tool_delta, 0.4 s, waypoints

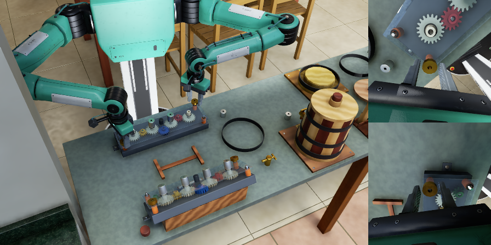R -232 1016 858, 0 100 0, -60 0 80, 38. L 39 1015 1075, 0 100 1, -85 0 53, 38. Base. Camera 1092, 0 73 68, 100 1 0

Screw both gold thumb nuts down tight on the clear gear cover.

R501500500500500405500 L501500501500500404500 B500500500
